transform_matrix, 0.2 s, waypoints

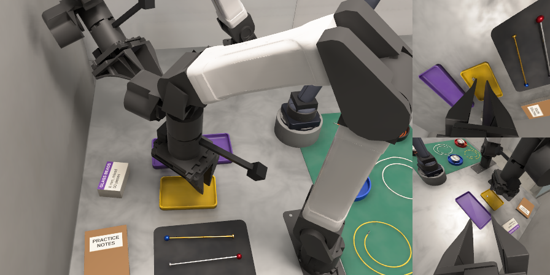R 304 -42 159, -41 65 -64, 58 73 36, 40. L 236 151 48, 2 -15 -99, 70 71 -9, 19. Camera 303 583 635, -11 -68 -72, -99 16 0
right matrix: -0.703 0.578 -0.414 0.304 0.221 0.731 0.646 -0.042 0.676 0.362 -0.641 0.159; gripper: 0.040
left matrix: -0.713 0.701 0.016 0.236 0.692 0.707 -0.148 0.151 -0.116 -0.095 -0.989 0.048; gripper: 0.019

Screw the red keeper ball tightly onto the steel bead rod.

right matrix: -0.702 0.579 -0.415 0.304 0.222 0.731 0.645 -0.042 0.677 0.360 -0.642 0.159
left matrix: -0.619 0.784 0.044 0.236 0.766 0.615 -0.186 0.140 -0.173 -0.082 -0.981 0.046
